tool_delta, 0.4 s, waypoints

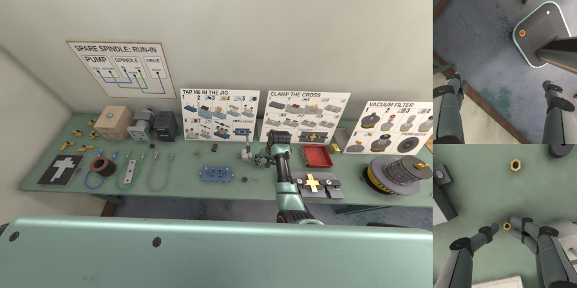R 255 724 336, 0 100 0, -96 0 28, 19, tips 0 -19 146, 12 17 146, -12 17 147. L -328 777 -2, 0 100 0, 75 0 -67, 126, tips 0 75 145, 12 -74 147, -12 -74 147. Base. Camera 1609, 0 84 54, 100 0 0

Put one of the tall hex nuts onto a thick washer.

R499500509500500500499t500501500i500500500m500500500 L500500500 B500501500
